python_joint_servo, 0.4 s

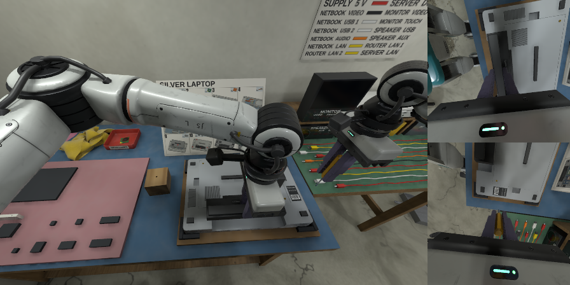R joints 75 67 -66 116 -91 102 135, 399 -316 963, 0 0 -100, 100 5 0, 17. L joints 97 -2 -95 100 -84 84 15, 316 -85 935, 0 1 -100, 100 6 0, 24. Torso joints 363. Base. Head 0 45. Camera 151 -1 1335, 71 0 -71, 0 -100 0
right.servo_j([1.311, 1.165, -1.147, 2.018, -1.581, 1.783, 2.351])
right.gripper.move(0.017)
left.servo_j([1.694, -0.035, -1.656, 1.751, -1.465, 1.467, 0.261])
left.gripper.move(0.024)
torso.move(0.363)
base.move(0.000, 0.000, 0.000)
head.move(-0.001, 0.785)

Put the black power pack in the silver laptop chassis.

right.servo_j([1.310, 1.166, -1.146, 2.019, -1.581, 1.781, 2.351])
right.gripper.move(0.000)
left.servo_j([1.653, -0.088, -1.696, 1.716, -1.512, 1.428, 0.279])
left.gripper.move(0.000)
